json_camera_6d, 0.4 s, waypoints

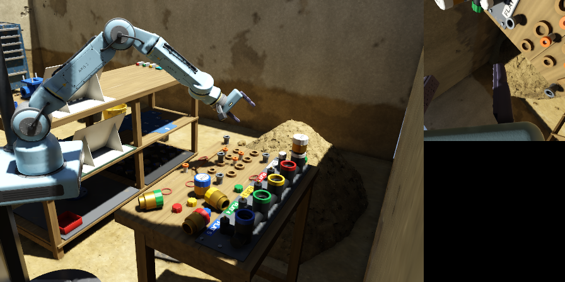R 99 -86 1336, 72 59 37, -68 70 21, 72. Base. Camera 674, 3 -91 -41
{"arm": {"position": [0.099, -0.086, 1.336], "rotation": [0.137, 0.398, -0.907, -0.682, 0.702, 0.205], "gripper": 0.072}, "base": [0.000, 0.000, 0.000]}

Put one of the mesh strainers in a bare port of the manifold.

{"arm": {"position": [0.115, -0.097, 1.369], "rotation": [0.400, 0.090, -0.912, -0.480, 0.868, -0.124], "gripper": 0.072}, "base": [0.000, 0.000, 0.000]}
